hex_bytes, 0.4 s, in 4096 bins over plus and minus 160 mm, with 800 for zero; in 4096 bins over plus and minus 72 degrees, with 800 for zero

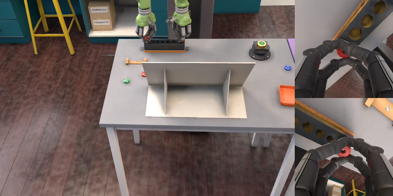R -67 1032 1440, 0 100 0, -89 0 -45, 0, tips 20 2 141, 18 8 147, -18 9 147, -18 2 143. L 107 1028 1426, 0 100 0, -55 0 84, 0, tips 19 -4 141, 18 -9 147, -18 3 142, -18 8 146. Base. Camera 1961, -4 71 70, 100 6 0

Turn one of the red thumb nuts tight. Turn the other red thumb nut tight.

7FA8058028077FA7D7FFF80D6648DC800A1A97B800A0D9748005D49788048038047F88077DBFFF8019AB8D48005E19828005E895D800A1B978800800800
